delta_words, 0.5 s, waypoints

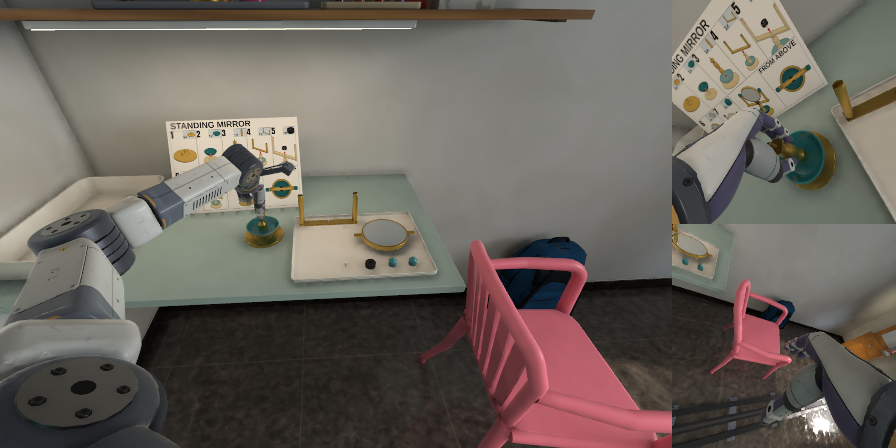R 435 264 53, 0 100 0, 44 0 90, 96, tips 15 -12 123, 21 106 124, 4 106 125, -13 107 122, -28 104 102. L -218 482 715, -1 100 -1, 22 -1 -98, 18, tips 16 -29 124, 23 -63 126, 6 -62 126, -10 -40 59, -21 -40 54. Base. Head 36 36. Camera 568, 0 59 81, 100 0 0

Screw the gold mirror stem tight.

R right 1t500500500i500500500r500500500 L right 1 cw 50 close 15t499492498i500506498m499508497r500499498l500499497 B500500500 E499500
